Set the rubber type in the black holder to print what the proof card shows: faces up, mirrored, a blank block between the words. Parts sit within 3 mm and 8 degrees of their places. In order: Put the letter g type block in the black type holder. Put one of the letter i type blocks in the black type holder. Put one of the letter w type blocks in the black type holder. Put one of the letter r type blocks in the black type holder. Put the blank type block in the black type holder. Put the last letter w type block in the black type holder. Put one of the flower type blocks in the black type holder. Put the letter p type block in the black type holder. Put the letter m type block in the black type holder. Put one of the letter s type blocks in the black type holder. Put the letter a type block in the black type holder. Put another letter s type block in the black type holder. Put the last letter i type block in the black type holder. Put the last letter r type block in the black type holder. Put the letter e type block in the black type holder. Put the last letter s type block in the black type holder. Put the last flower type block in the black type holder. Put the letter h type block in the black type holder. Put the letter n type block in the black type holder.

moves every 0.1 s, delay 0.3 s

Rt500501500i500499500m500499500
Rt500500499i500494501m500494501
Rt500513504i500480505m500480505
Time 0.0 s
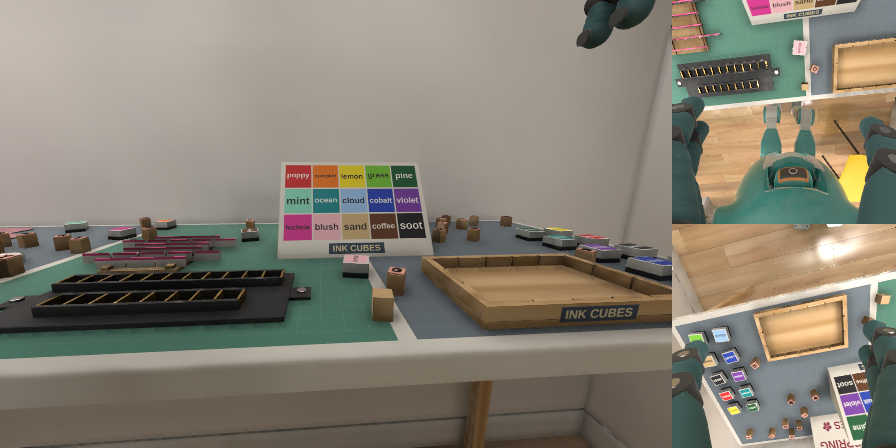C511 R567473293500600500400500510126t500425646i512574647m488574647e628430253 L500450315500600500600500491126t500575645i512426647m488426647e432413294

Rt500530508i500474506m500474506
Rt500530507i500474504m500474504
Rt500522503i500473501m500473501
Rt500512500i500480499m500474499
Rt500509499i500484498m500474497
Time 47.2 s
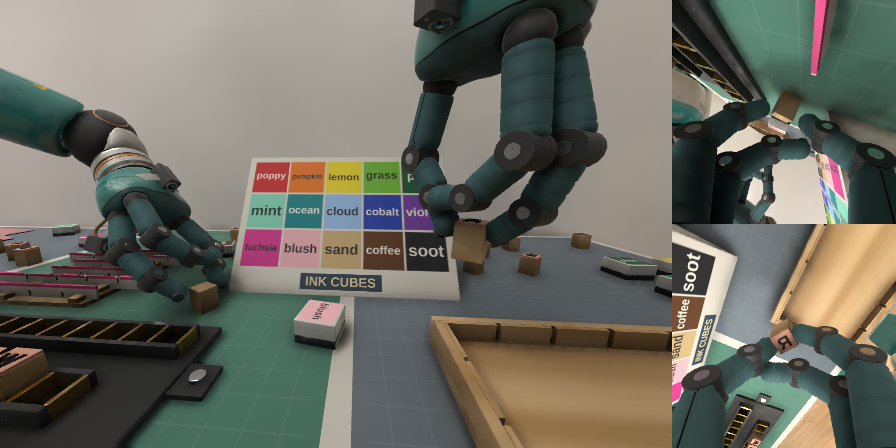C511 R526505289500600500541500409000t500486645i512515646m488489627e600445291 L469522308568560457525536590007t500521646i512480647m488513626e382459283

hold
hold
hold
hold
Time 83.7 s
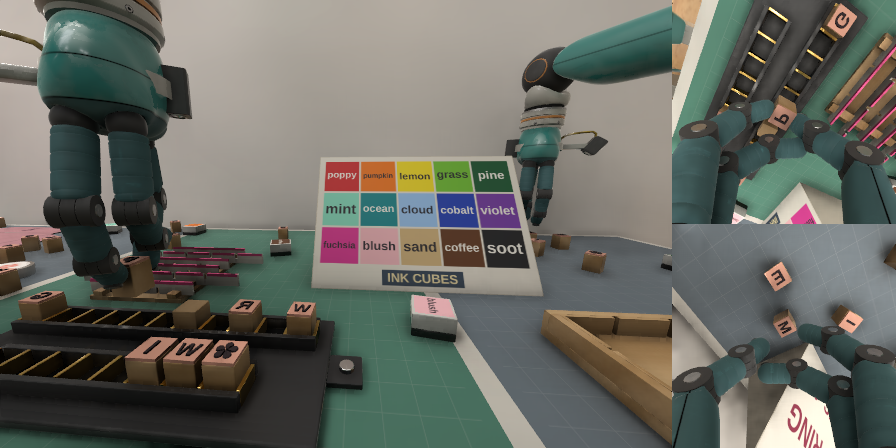C511 R593515360500600500449500414007t500479646i512520647m488487626e609462288 L467513294499600498461501592000t500513645i512484647m488511627e395438290

R500509500 L500507500
R499511500 L500509500
R500512500 L500509500
R500511500e500502501 L500508500
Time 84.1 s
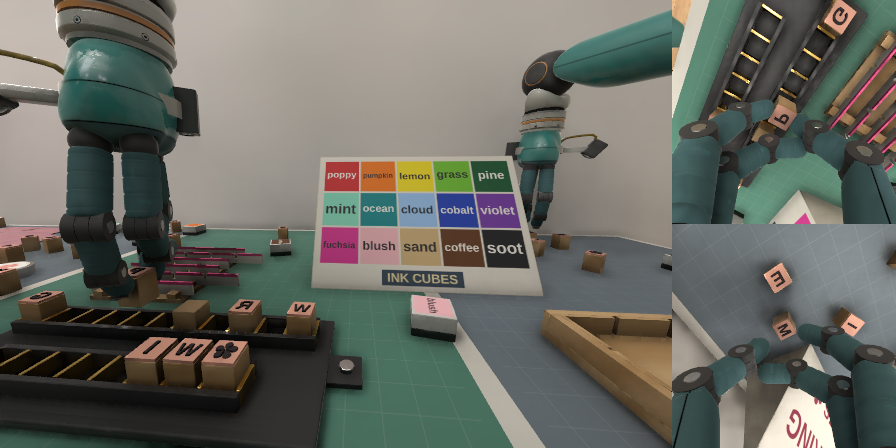C511 R593516360500600500450500413007t500479646i512520647m488487626e610462288 L467515295498600497462502592000t500513645i512484647m488511627e396439292

R500508500 L500508500
R500504500 L500509500
hold
hold
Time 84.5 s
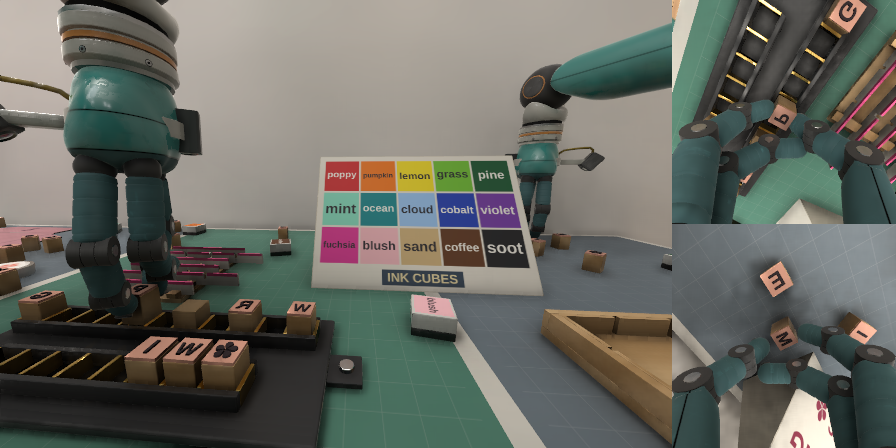C511 R593521360500600500450500413007t500479646i512520647m488487626e610464288 L467519295498600497462502592000t500513645i512484647m488511627e397441293

L500500500
hold
Rt500507500i500493500
hold
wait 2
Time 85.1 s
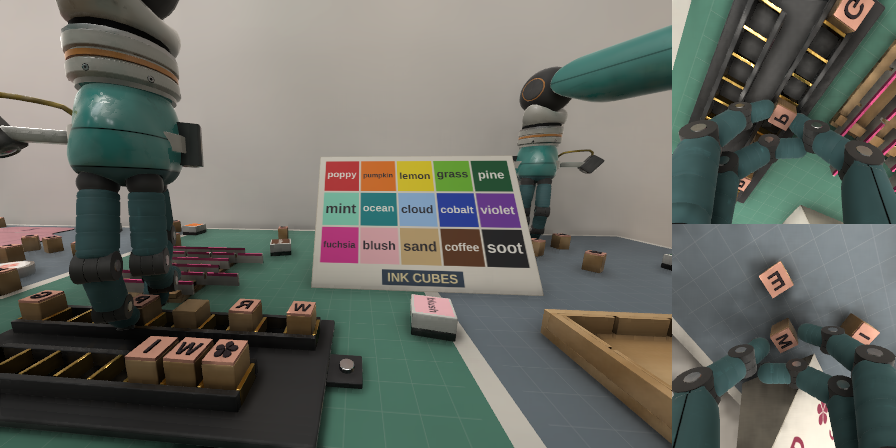C511 R593522360500600500450500413007t500479646i512520647m488487626e610464288 L467521295498600497462502592000t500513645i512484647m488511627e397442293

Rt500504499i500496499
Rt500506498i500495498
Rt500508498i500494498
Rt500509497i500493497
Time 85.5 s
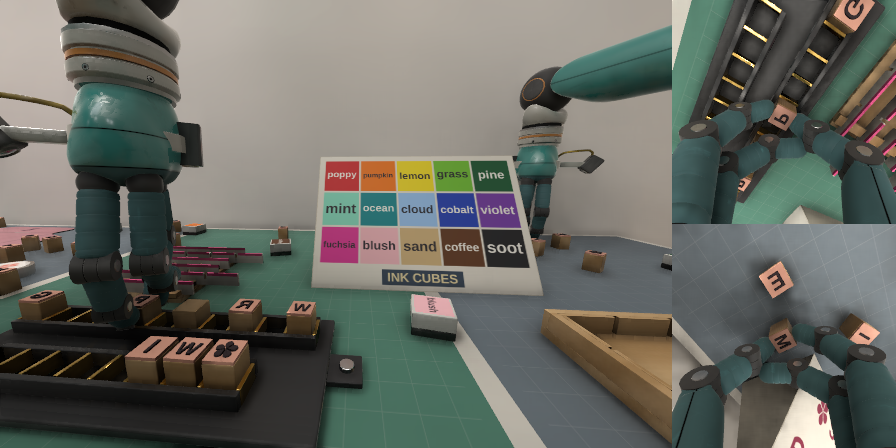C511 R593522360500600500450500413001t500484646i512515647m488488627e610464288 L467521295498600497462502592000t500513645i512484647m488511627e397442293

Rt500510496i500492497
Rt500510495i500491496
hold
hold
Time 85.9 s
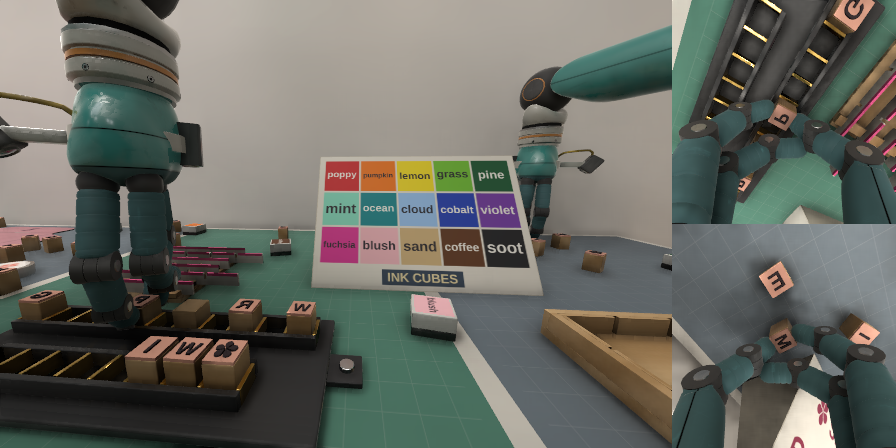C511 R593522360500600500450500413000t500485646i512514647m488488627e610464288 L467521295498600497462502592000t500513645i512484647m488511627e397442293

hold
Lt500509500i500496500
Lt500516499i500493500
Lt500517498i500490500
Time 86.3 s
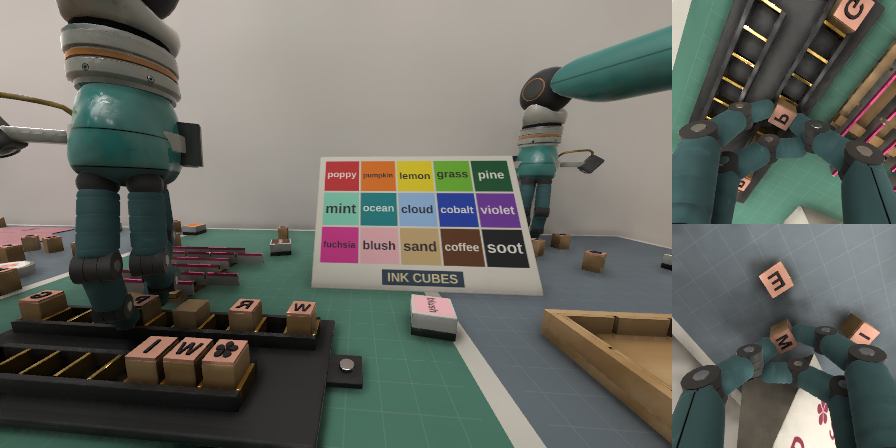C511 R593522360500600500450500413000t500486645i512514647m488488627e610464288 L467521295498600497462502592000t500513645i512484647m488511627e397442293

Lt500506500i500495500
Lt500497501i500501500
Lt500493501
Li500503500
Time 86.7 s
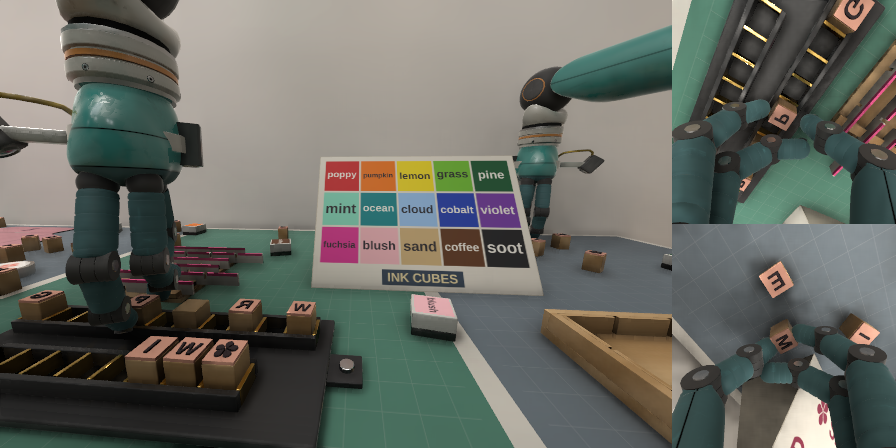C511 R593522360500600500450500413000t500486645i512514647m488488627e610464288 L467521295498600497462502592009t500523645i512480647m488513626e397442293

Li500502500
hold
hold
R500485500 L500485500
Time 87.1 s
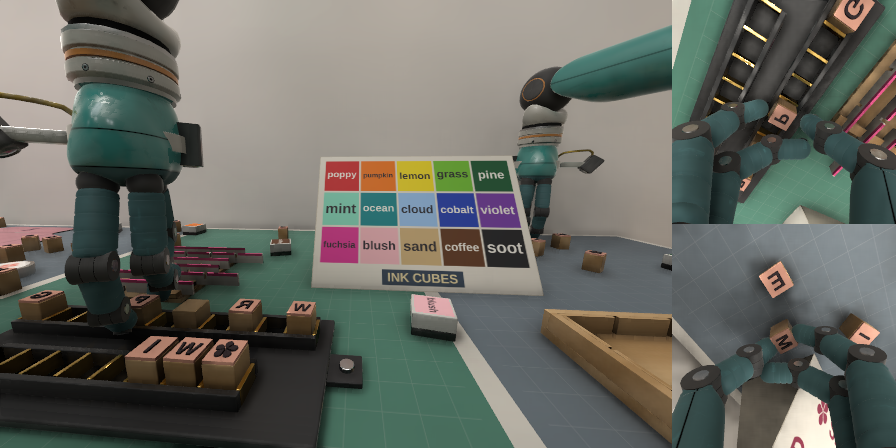C511 R593522360500600500450500413000t500486645i512514647m488488627e610464288 L467521295498600497462502592009t500522645i512479647m488513626e397442293

R500470500 L500470500
R500465497 L500468500
R499469495 L499473500500501500500
R499467493 L500471500e498486491
R500462491 L500467500e499485491
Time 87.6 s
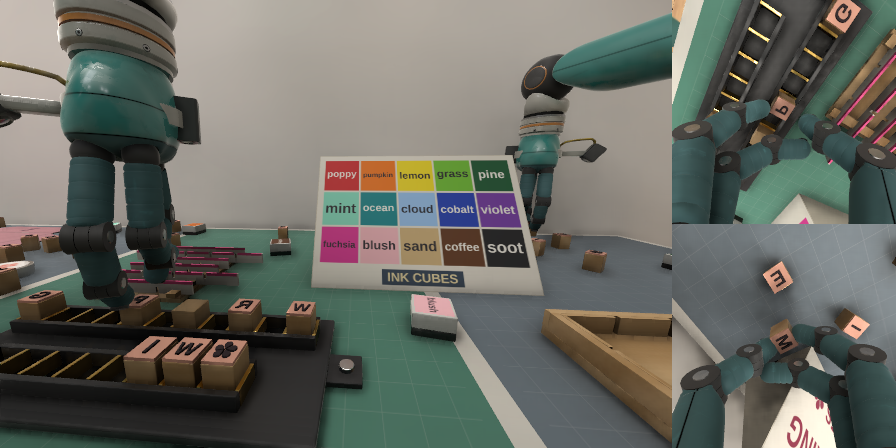C511 R593516360500600500450500413000t500486645i512514647m488488627e610461288 L467515295498600497462502592007t500521645i512480646m488513626e396439291

R500461491 L500467499e499487492
R499465493 L500471499e499489493
R499474495 L500478500
R500483496 L500485500
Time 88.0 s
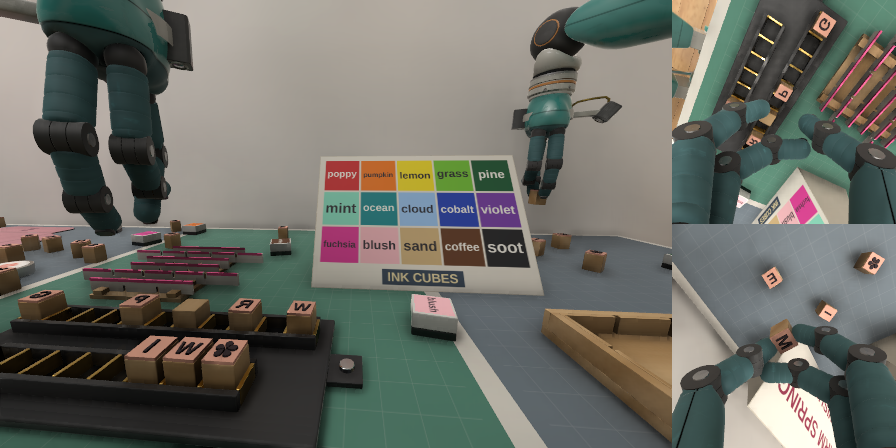C511 R593501357500600500450500413000t500486645i512514647m488488627e611455286 L467502296498600497463502593007t500521645i512480646m488513626e395434288

R500491498 L500492500
R500497499
hold
hold
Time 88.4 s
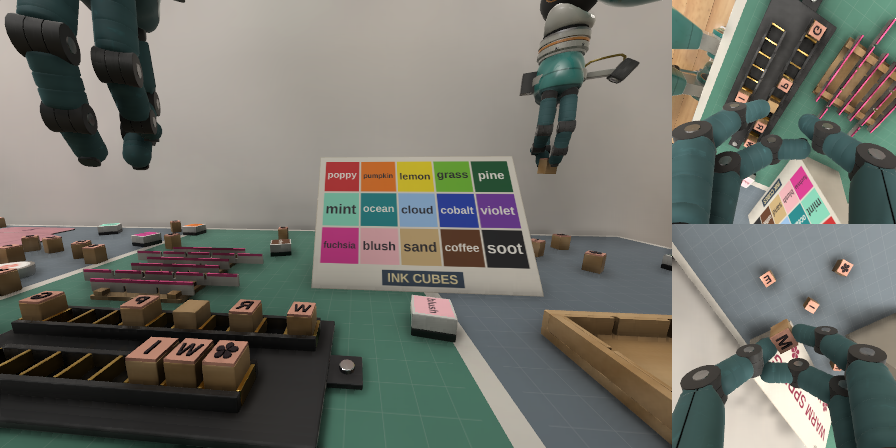C511 R592489355500600500450500413000t500486645i512514647m488488627e610450286 L467492295498600497463502593007t500521645i512480646m488513626e395430285

hold
B500502500
B500505500
B501509500
B501512500
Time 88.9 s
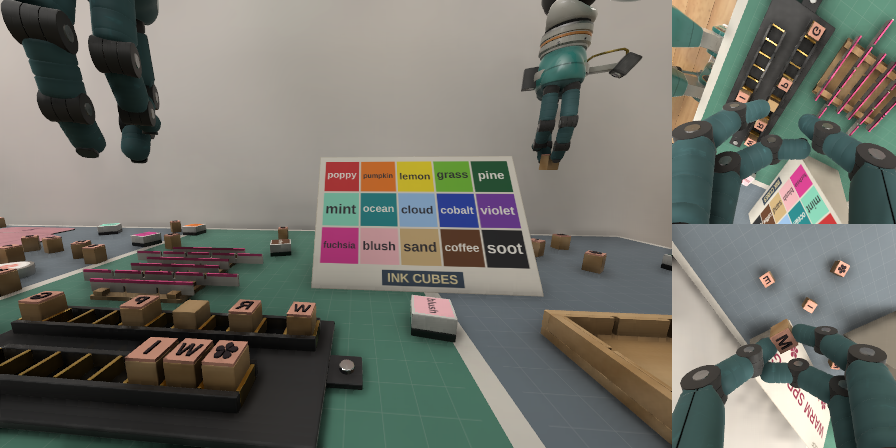C511 R592488355500600500450500413000t500486645i512514647m488488627e610449285 L467491295498600497463502593007t500521645i512480646m488513626e395430285

B501514500
B501516500
B501519500
B501522500
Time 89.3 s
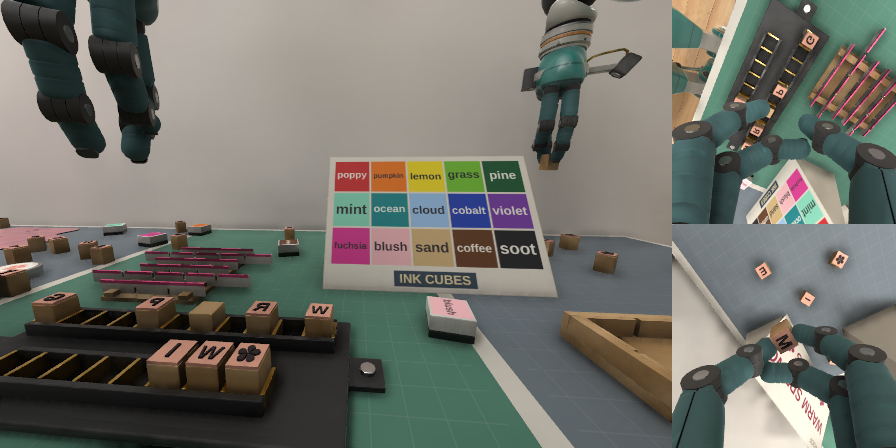C511 R592488355500600500450500413000t500486645i512514647m488488627e611450285 L467491295498600497463502593007t500521645i512480646m488513626e395430285

B501524500
B502526499
B502528499
B502530500
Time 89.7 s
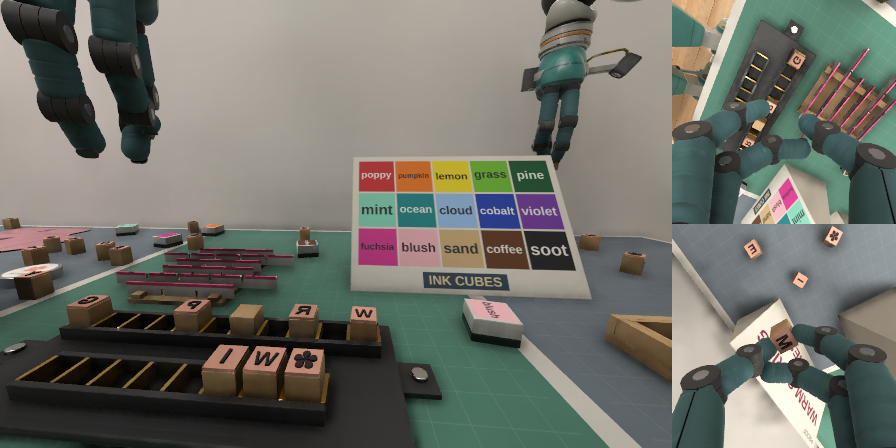C511 R592488355500600500450500413000t500486645i512514647m488488627e612450285 L467491295498600497463502593007t500521645i512480646m488513626e396430285

B502532500
B502534500
B502535500
B502536500
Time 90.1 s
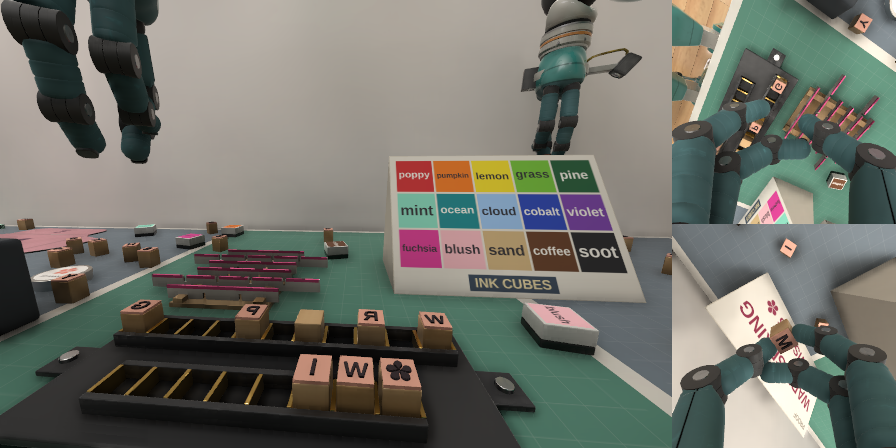C511 R592488355500600500450500413000t500486645i512514647m488488627e612450285 L467491295498600497463502593007t500521645i512480646m488513626e396430285

B502538499
B502539499
B502539500
B503539500
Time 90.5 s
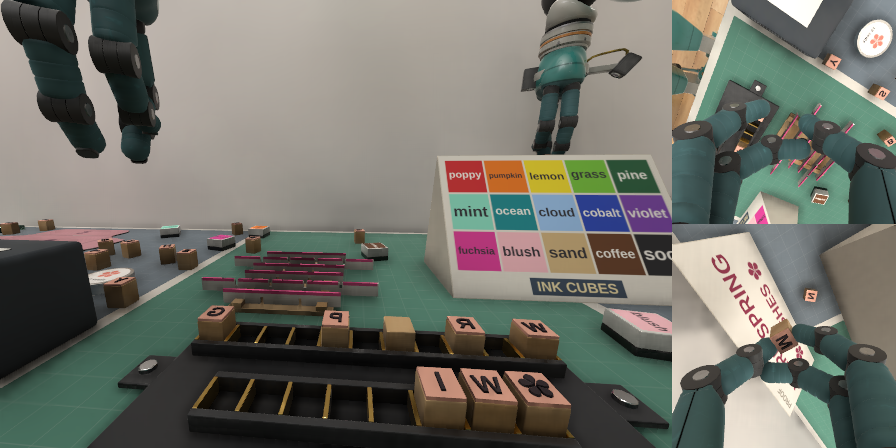C511 R592488355500600500450500413000t500486645i512514647m488488627e612450285 L467491295498600497463502593007t500521645i512480646m488513626e396430285

B503540500
B502541499
B502540499
B502539500
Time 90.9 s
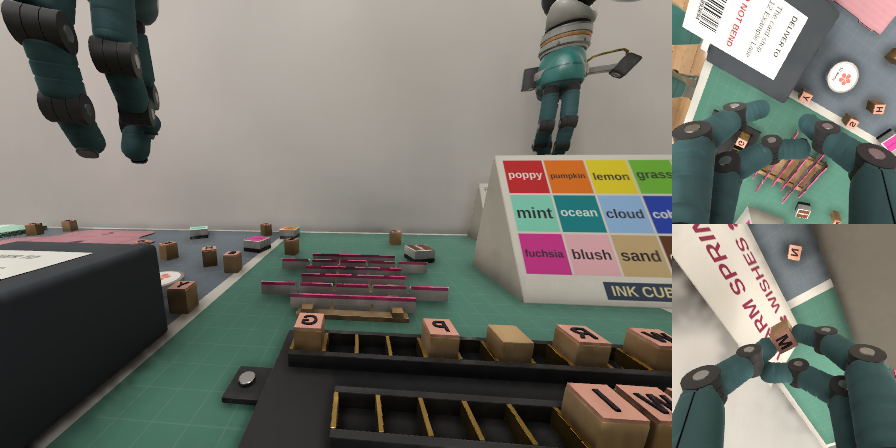C511 R592488355500600500450500413000t500486645i512514647m488488627e610450286 L467491295498600497463502593007t500521645i512480646m488513626e395430285

B502539500
B503538500
B503537499
B502537500
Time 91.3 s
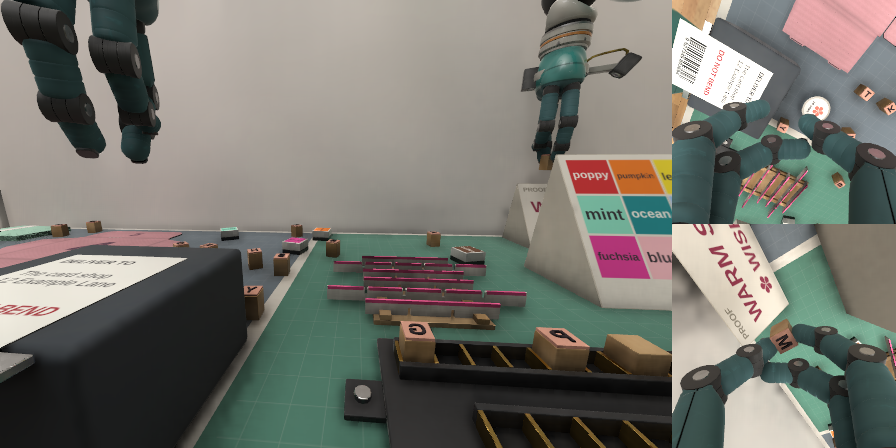C511 R592488355500600500450500413000t500486645i512514647m488488627e612450285 L467491295498600497463502593007t500521645i512480646m488513626e397430285

B502535500
B502533500
B502532499
B502530499
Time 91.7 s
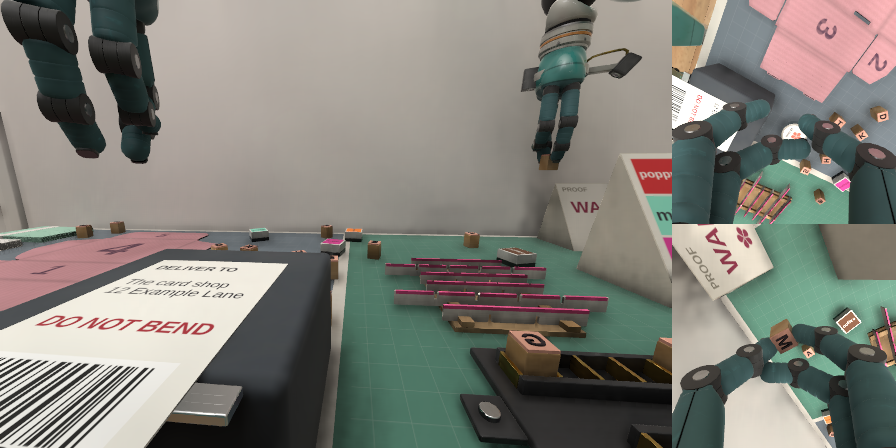C511 R592488355500600500450500413000t500486645i512514647m488488627e612449285 L467491295498600497463502593007t500521645i512480646m488513626e397430285

B502528500
B501526500
B501524500
B501522500
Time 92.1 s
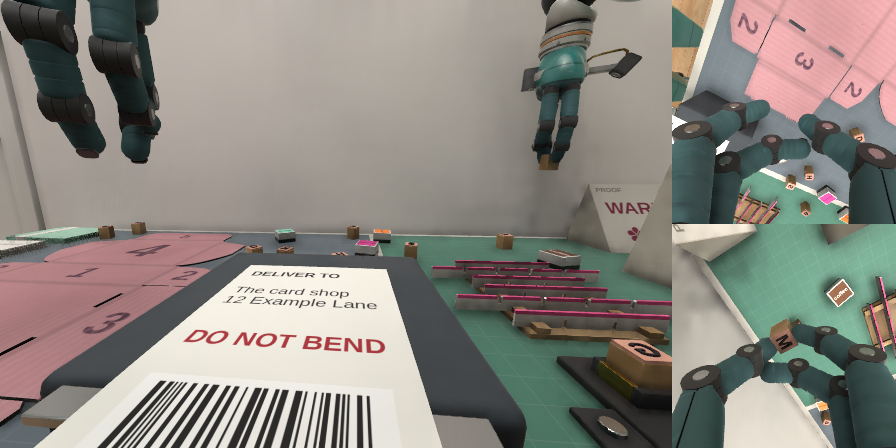C511 R592488355500600500450500413000t500486645i512514647m488488627e612450285 L467491295498600497463502593007t500521645i512480646m488513626e396430285

B501519500
B501516500
B501514500
B501511500
